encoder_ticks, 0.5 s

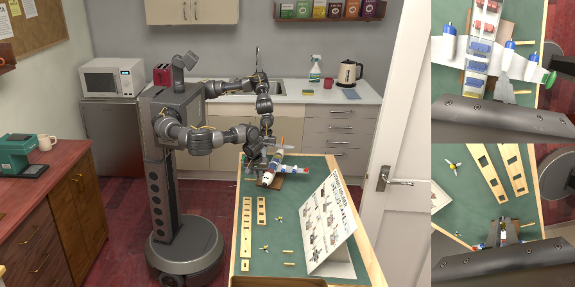R joints 104 43 -104 101 -66 13 59, 558 -247 164, 10 30 -95, -99 -2 -11, 11. L joints 104 8 -110 92 -63 15 83, 530 29 127, -1 -15 -99, -100 4 0, 0. Torso joints 744. Base. Camera 821 -1629 1080, -29 84 -46, 95 32 -2
3232,2540,864,3197,1303,2201,2716,11,3230,2140,801,3089,1329,2214,2990,0,744,0,0,2048

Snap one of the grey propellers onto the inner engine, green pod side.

3079,2508,994,3257,1480,2199,2870,0,3230,2140,801,3089,1329,2214,2990,0,744,0,0,2048
